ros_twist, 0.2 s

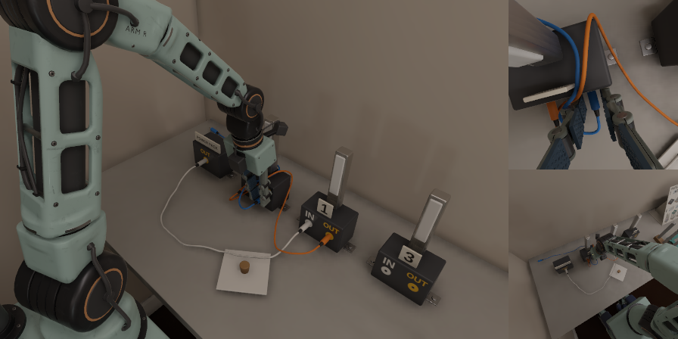R 466 24 58, 21 -1 -98, -4 -100 0, 23. Camera -37 -382 643, 60 51 -62, 65 -76 1

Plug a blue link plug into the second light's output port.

twist: {linear: {x: -0.001, y: 0.000, z: 0.000}, angular: {x: 0.00, y: 0.00, z: 0.00}}
gripper: {position: 0.028}
